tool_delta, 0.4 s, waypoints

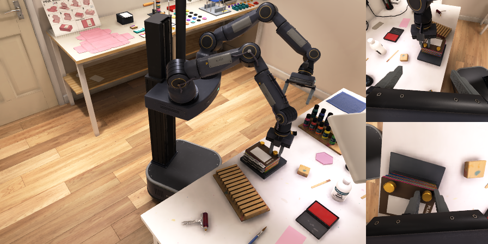R 440 986 960, 0 100 0, 85 0 -53, 31. L 548 813 1156, -37 69 -62, -80 10 59, 110. Base. Camera 1826, 0 64 77, 100 0 0

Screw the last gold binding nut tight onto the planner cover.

R499500499500500400469 L500500500 B500500500
